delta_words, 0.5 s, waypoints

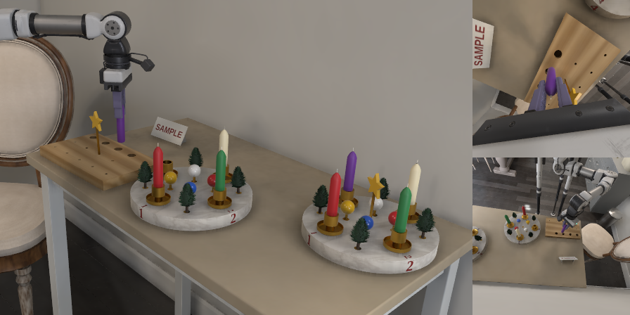R -286 439 1393, 1 100 1, -5 1 -100, 20. Base. Camera 575, 2 37 93, 100 -5 0

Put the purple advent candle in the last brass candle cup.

R right 121 up 47 near 140 tipnear 1 ccw 25 close 20
